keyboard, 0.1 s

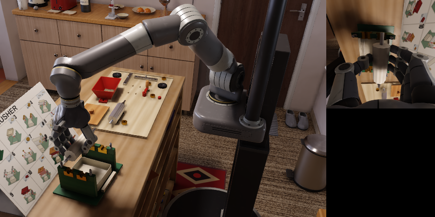R -270 713 868, -1 100 0, -95 -1 31, 40, tips 0 -32 175, 30 31 178, 0 31 178, -30 31 178. Base. Camera 877, 2 53 85, 100 -4 0

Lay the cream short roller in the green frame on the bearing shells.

> x15
